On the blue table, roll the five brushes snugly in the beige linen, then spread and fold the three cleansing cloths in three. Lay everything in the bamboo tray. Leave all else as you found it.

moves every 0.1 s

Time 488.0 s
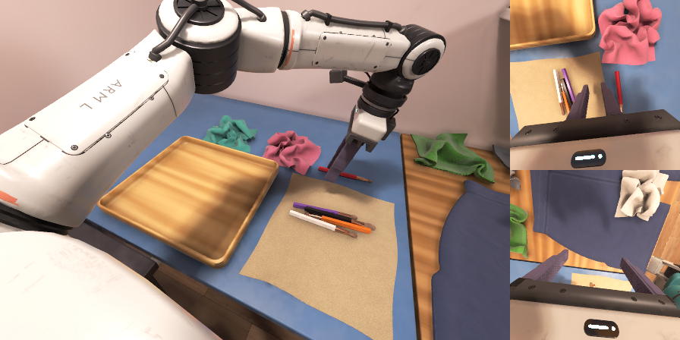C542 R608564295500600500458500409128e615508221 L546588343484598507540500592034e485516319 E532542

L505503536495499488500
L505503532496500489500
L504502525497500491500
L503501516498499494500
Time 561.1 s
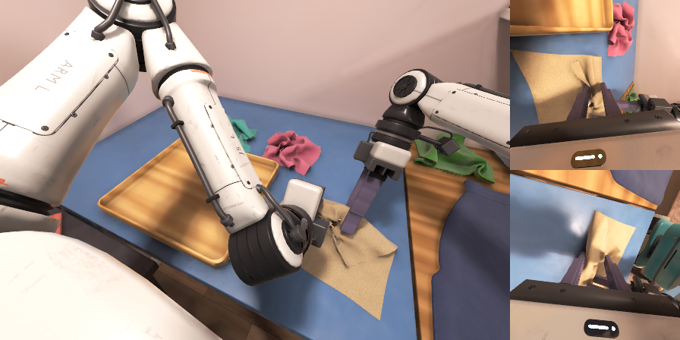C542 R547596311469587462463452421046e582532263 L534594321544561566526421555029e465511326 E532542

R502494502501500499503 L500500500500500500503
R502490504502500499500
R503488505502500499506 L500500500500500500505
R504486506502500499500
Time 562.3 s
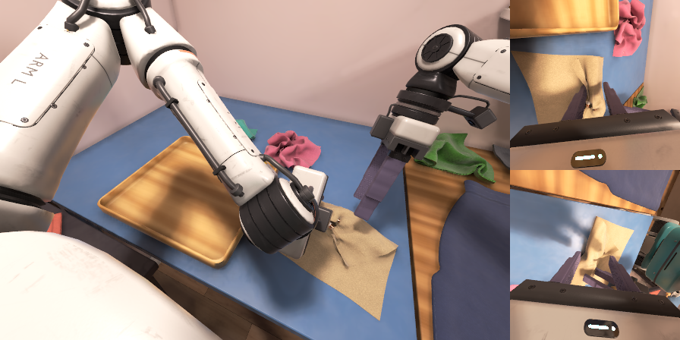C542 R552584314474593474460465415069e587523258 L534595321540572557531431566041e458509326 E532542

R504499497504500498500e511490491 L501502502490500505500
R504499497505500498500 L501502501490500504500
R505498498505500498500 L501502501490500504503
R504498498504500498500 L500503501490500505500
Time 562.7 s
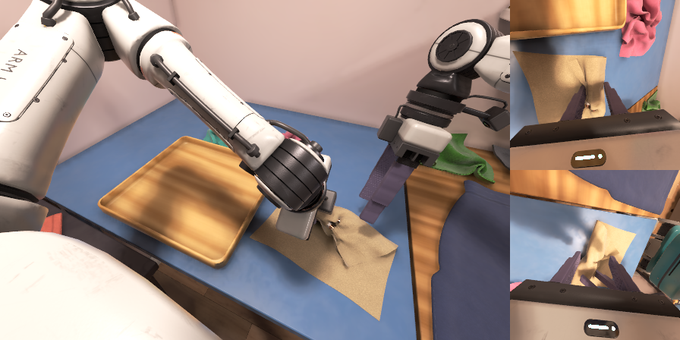C542 R554584313478596481459473413069e592520254 L534596322534583545535445576044e452509327 E532542

R503498498504500498500 L500503502490500505500
R503498498505500498500 L501502501490500504500
R504499499505500498500 L501502501490500504503
R504499499505500498500 L501503501490500505500
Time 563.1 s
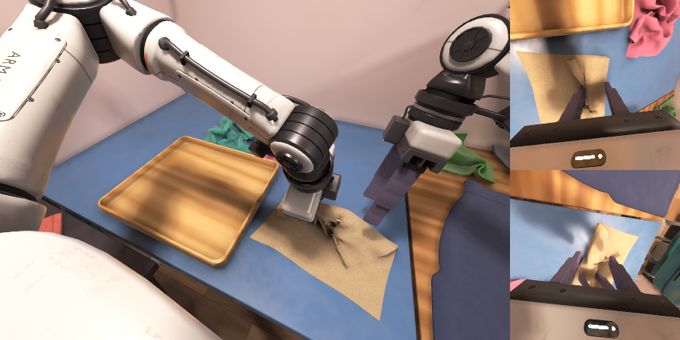C542 R556583312481597488459481411069e596518250 L534597323528591531538460583047e450510327 E532542

R504498498504500498500 L500503501490500505500
R504498498504500498500 L500503501490500504500e501504501
R504498498505500498500 L500503501491500504503
R504499498505499498500 L500503500491500505500
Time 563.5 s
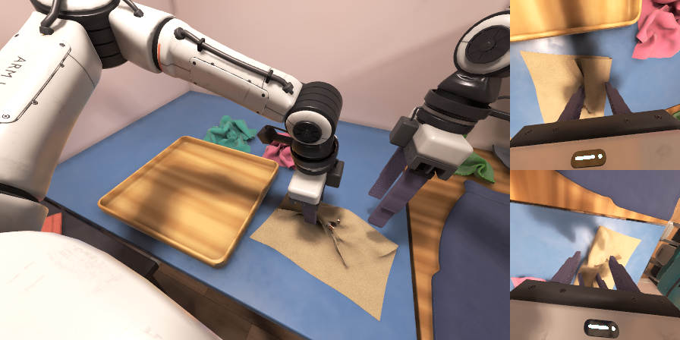C542 R558582311484599495458489410069e600515246 L534598323521596517541476588050e450512328 E532542

R503498498504500498500 L500503500490500505500
R503498499504500498500 L501502501490500504500
R504499498504500498500 L500502501491500504504
R503499498504500498500 L499502500492500504500
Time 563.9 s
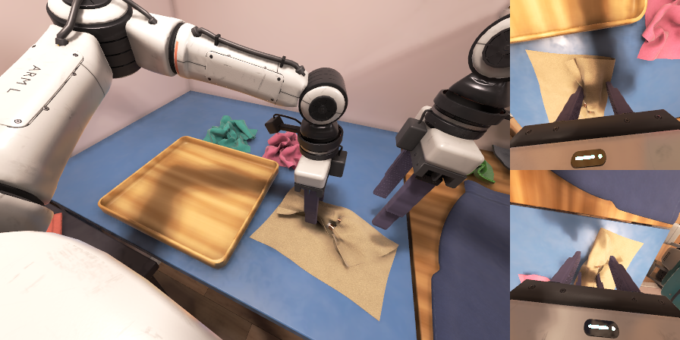C542 R559581310487599502458496409069e603514243 L535598323515599502542492590054e452515329 E532542

R503499499503500498500 L499500501493500504506
L499495501
R502500500501500500500 L498490501498500501506
L498484501
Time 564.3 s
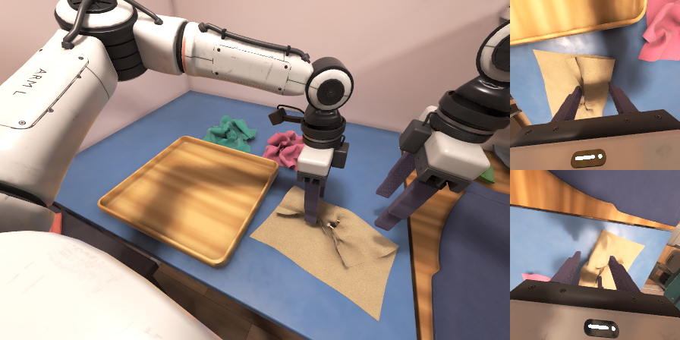C542 R560581310489599505458500409069e604513241 L534596323511599495542500591066e453516329 E532542

L498483501500499500507e498490497
L498483501e498489496
L498483501500500500506
L499484500
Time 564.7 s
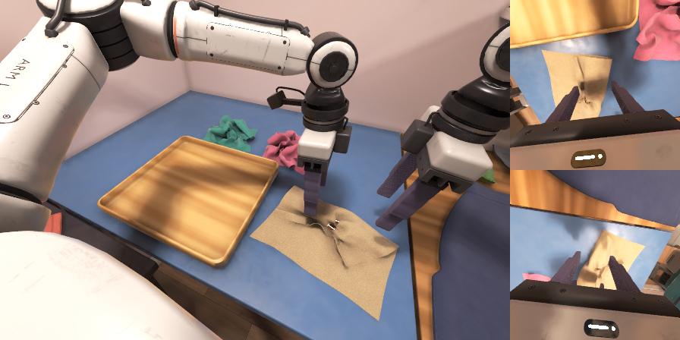C542 R560581310489599505458500409069e604513241 L533588324511599495542500591079e451512328 E532542

L499485500
L499489500
L499493500
hold
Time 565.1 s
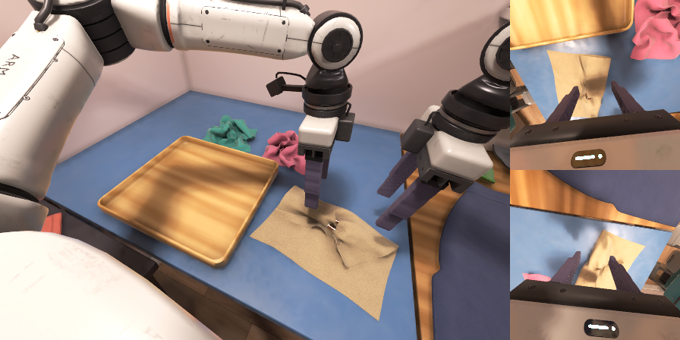C542 R560581310489599505458500409069e604513241 L533583324511599495542500591079e450510327 E532542

L500499500
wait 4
L500499500
hold
hold
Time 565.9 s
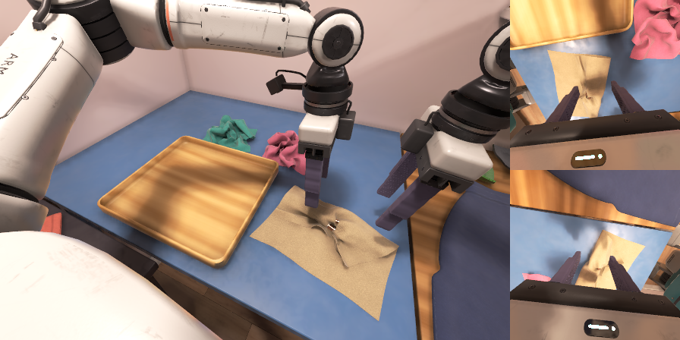C542 R560581310489599505458500409069e604513241 L533582324511599495542500591079e450510327 E532542

hold
L497502500500500501500
L493505499500500502497
L487508498501500502500
L483511497502500503500
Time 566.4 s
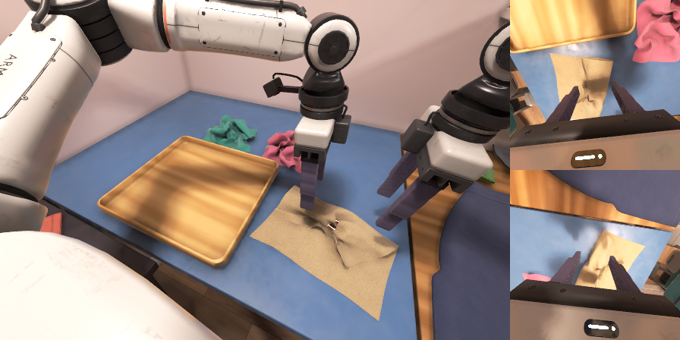C542 R560581310489599505458500409069e604513241 L530584323509599496542500591079e449510328 E532542

L481512497502500504500
L480513497501500504500
L480513497501500504497e491499500
L480513497501500504500
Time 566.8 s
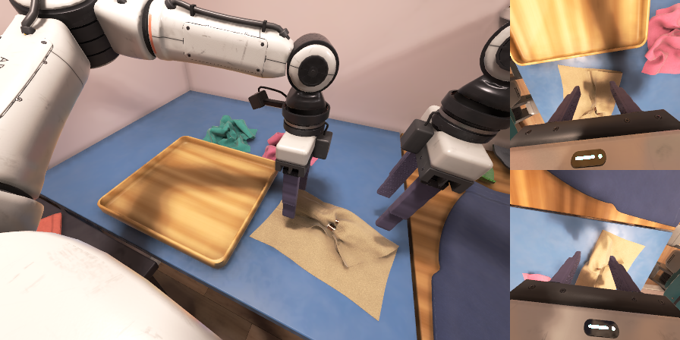C542 R560581310489599505458500409069e604513241 L521590322504600498542500591073e445511328 E532542

L484511497501500503497
L488511498501500502500
L493510499501500502497
L497509499
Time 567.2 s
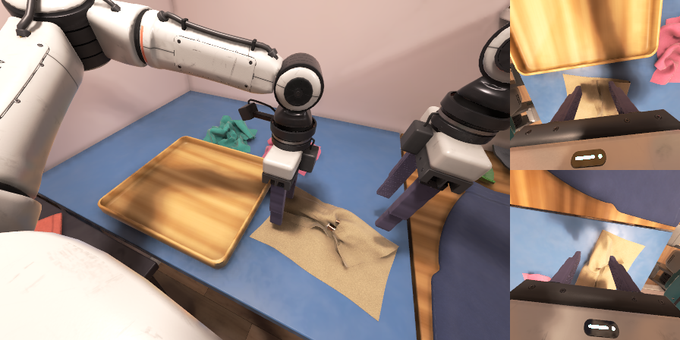C542 R560581310489599505458500409069e604513241 L516595321500600500542500591067e442512328 E532542

L499509499500500500497
L499508500
L500507500500500500497
L500507500
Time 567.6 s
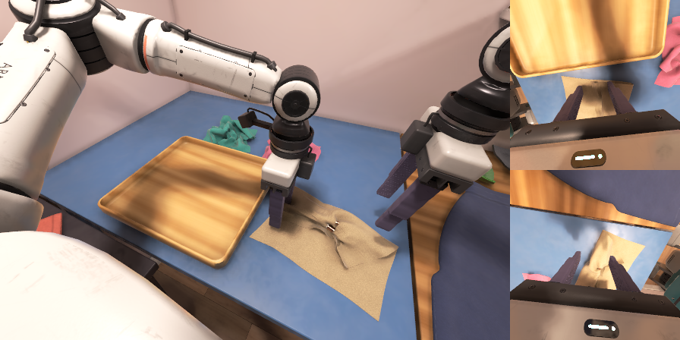C542 R560581310489599505458500409069e604513241 L515599321500600500542500591061e443514329 E532542

L500506500500500500497
L500504500
L500501500500500500497
L500500500
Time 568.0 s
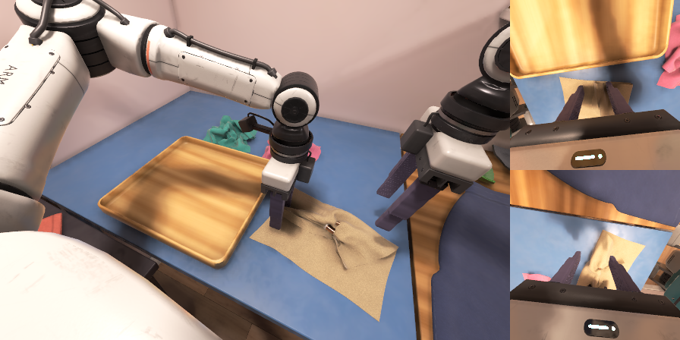C542 R560581310489599505458500409069e604513241 L515600321500600500542500591055e443515329 E532542

L500500500500500500497
hold
L500500500500500500497
hold
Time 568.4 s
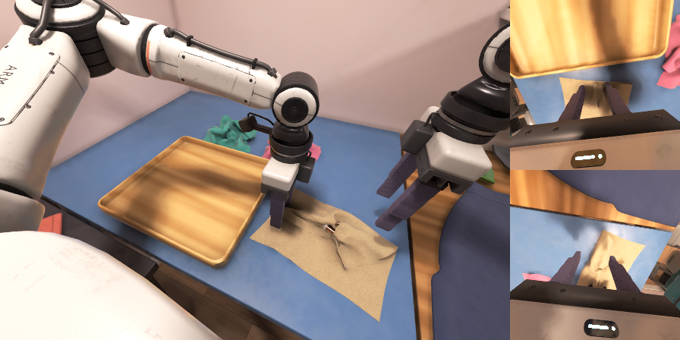C542 R560581310489599505458500409069e604513241 L515600321500600500542500591049e443515329 E532542

L500500500500500500497
hold
L500500500500500500497
hold
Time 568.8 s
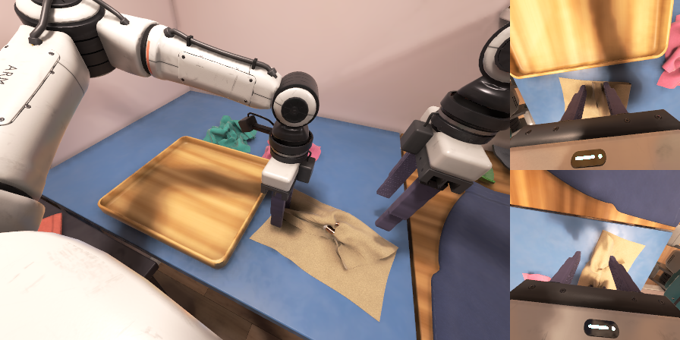C542 R560581310489599505458500409069e604513241 L515600321500600500542500591043e443515329 E532542

L500500500500500500497
hold
L500500500500500500497
hold
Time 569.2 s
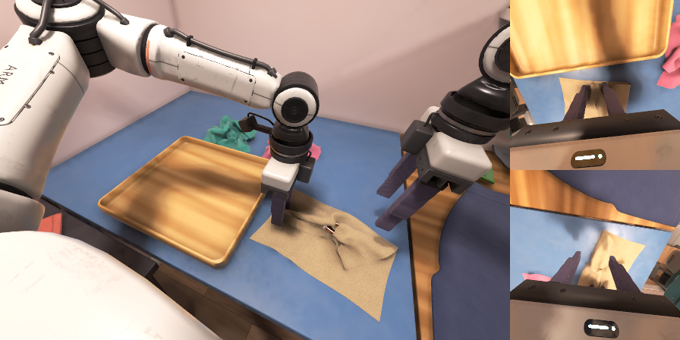C542 R560581310489599505458500409069e604513241 L515600321500600500542500591037e443515329 E532542

L500500500500500500497
hold
L500500500500500500497
hold
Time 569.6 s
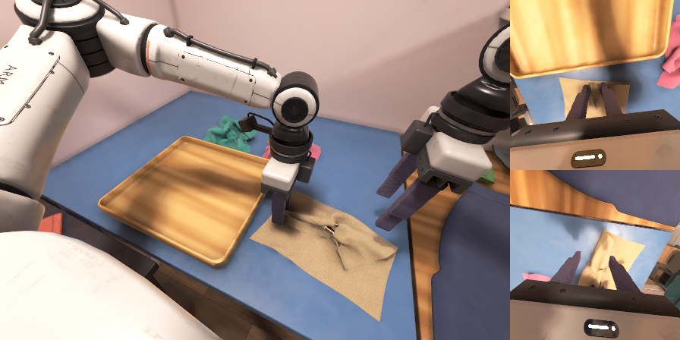C542 R560581310489599505458500409069e604513241 L515600321500600500542500591031e443515329 E532542

L500500500500500500497
hold
L500501500500500500497
hold
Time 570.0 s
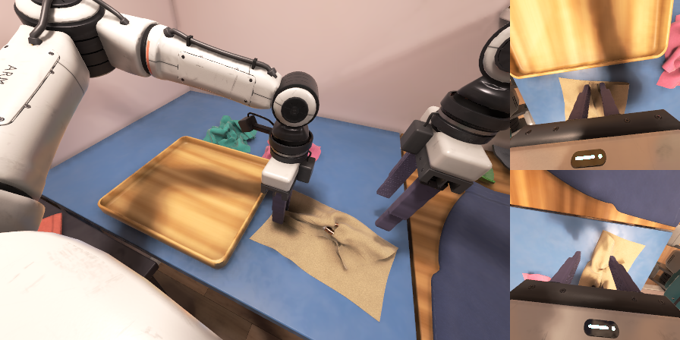C542 R560581310489599505458500409069e604513241 L515600321500600500542500591025e443515329 E532542

L500500500500500500497
hold
L500500500500500500497
hold
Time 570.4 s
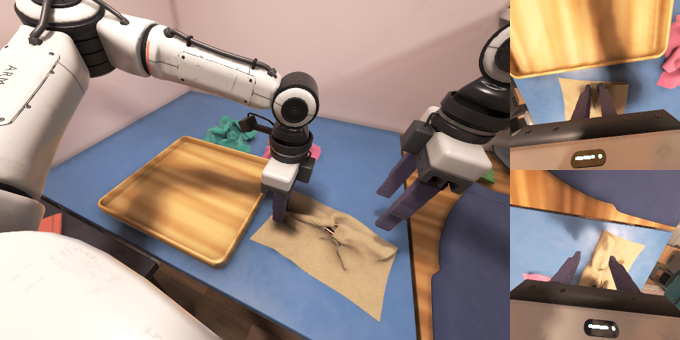C542 R560581310489599505458500409069e604513241 L515600321500600500542500591019e443515329 E532542

L500500500500500500497
hold
L500500500500500500497
hold
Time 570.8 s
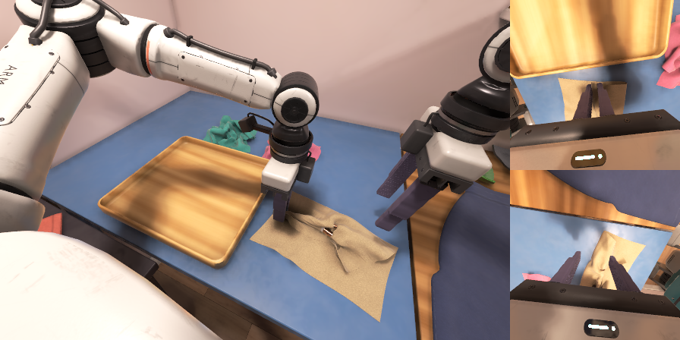C542 R560581310489599505458500409069e604513241 L515600321500600500542500591014e443515329 E532542

L500500500500500500497
hold
hold
hold
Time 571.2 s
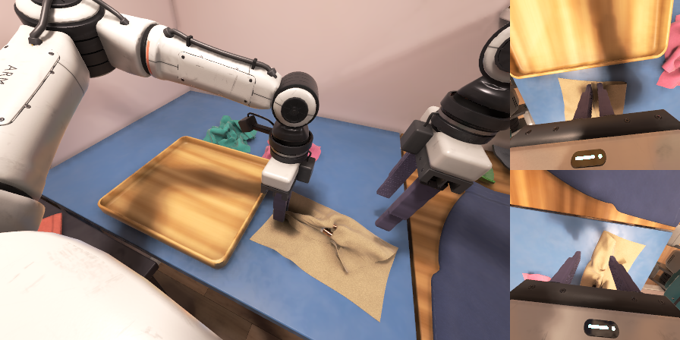C542 R560581310489599505458500409069e604513241 L515600321500600500542499591013e443515329 E532542

hold
hold
hold
hold
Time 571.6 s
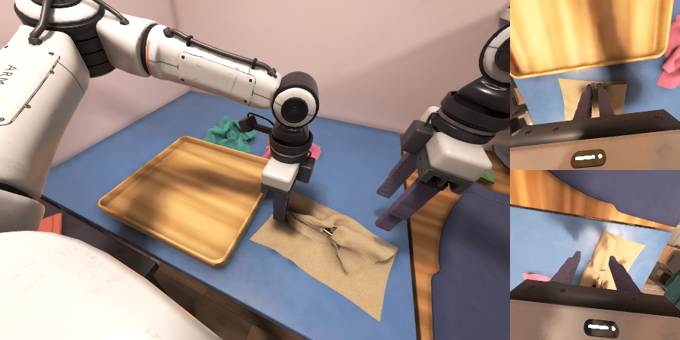C542 R560581310489599505458500409069e604513241 L515600321500600500542499591013e443515329 E532542

hold
hold
hold
hold
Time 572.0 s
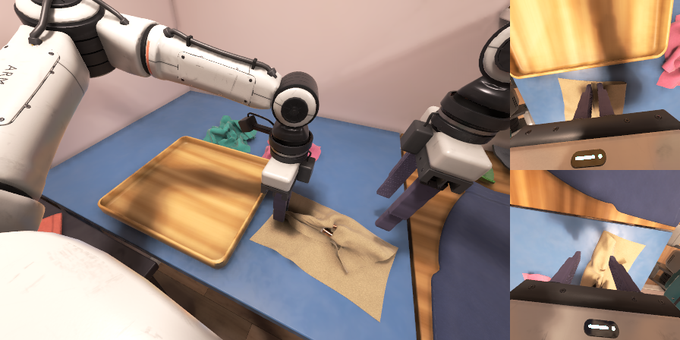C542 R560581310489599505458500409069e604513241 L515600321500600500542499591013e443515329 E532542

hold
hold
hold
hold
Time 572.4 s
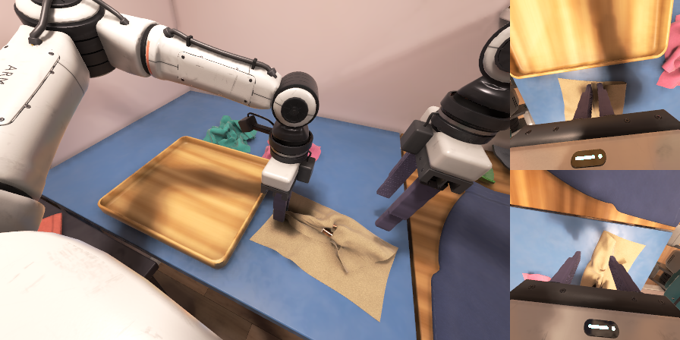C542 R560581310489599505458500409069e604513241 L515600321500600500542499591013e443515329 E532542

hold
hold
hold
hold
L500500500500500500497
L500500500500500500497
L500500500500500500506
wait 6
L501498501
L501495502
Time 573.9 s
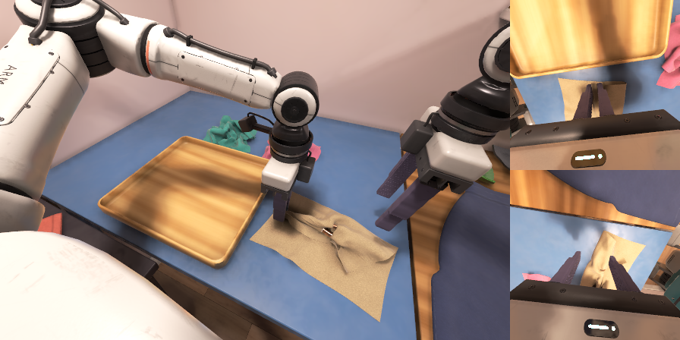C542 R560581310489599505458500409069e604513241 L515600321500600500542500591013e443515329 E532542

L502492503
L503490503e502493497
L504488504
L504487505
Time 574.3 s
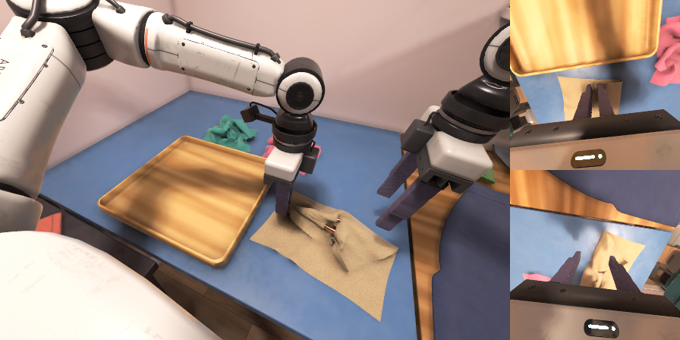C542 R560581310489599505458500409069e604513241 L517595322500600500542499591013e443512328 E532542

L505487505499500501500
L505488505
L506490507499500500500
L507491508498500500500
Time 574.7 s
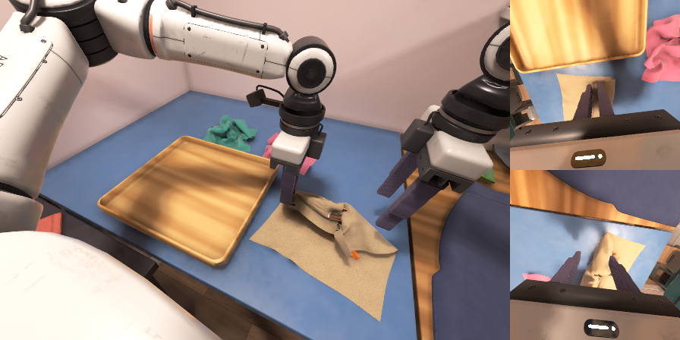C542 R560581310489599505458500409069e604513241 L519590325500600499542501591013e445511328 E532542

L508492508498500501500
L509493508498500501500
L508493509498500501500
L508492509498500501500
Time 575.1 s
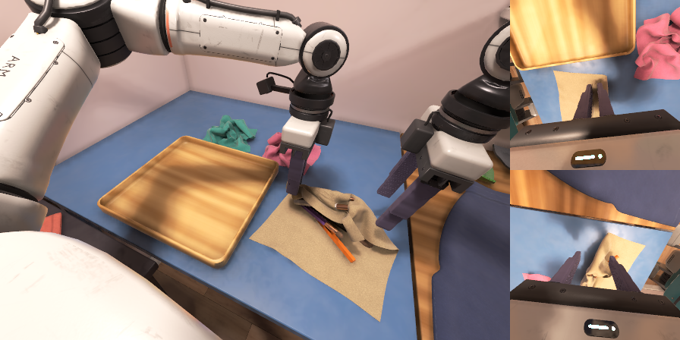C542 R560581310489599505458500409069e604513241 L522587329498600495542505591013e449511328 E532542

L508493508498500501500
L507494507
L505495506499500500500
L504496504499500500500
